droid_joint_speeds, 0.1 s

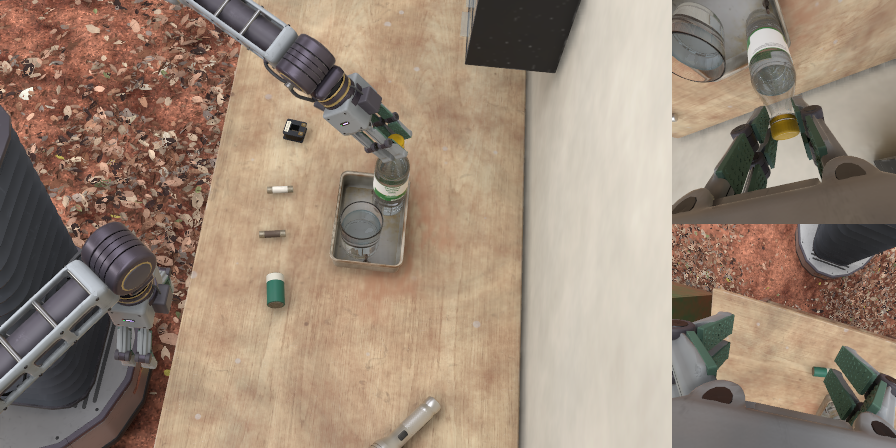R joints 92 57 -81 108 -86 100 -128, 534 -243 239, 0 0 -100, 0 100 0, 112. L joints 88 26 -86 61 -116 55 -145, 876 158 213, 66 -7 -74, 12 99 0, 30. Torso joints 398. Camera 871 -737 1528, -5 48 -88, 99 12 1

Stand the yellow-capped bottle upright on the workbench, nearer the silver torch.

[0.00, 0.01, 0.00, 0.01, 0.00, 0.00, 0.00, 0.00, 0.17, -0.04, 0.07, -0.03, 0.10, 0.18, -0.08, 0.78, 0.000]
